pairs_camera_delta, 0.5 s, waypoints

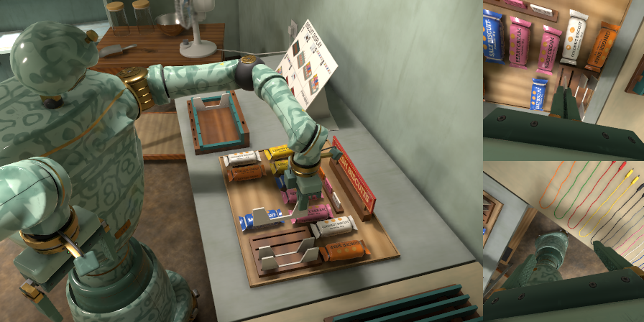R -252 193 588, 3 75 66, -46 60 -66, 110. L 152 109 930, 5 76 65, 20 63 -75, 3. Base. Camera 838, -3 -75 -66

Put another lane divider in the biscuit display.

R: position x=+0 y=-1 z=+0 rotation rx=-0.1 ry=+0.0 rz=+0.0 | L: position x=-43 y=-136 z=+140 rotation rx=+0.3 ry=-0.4 rz=+0.4 grip=-3 | base forward=+0 left=+0 turn_left=+0.0
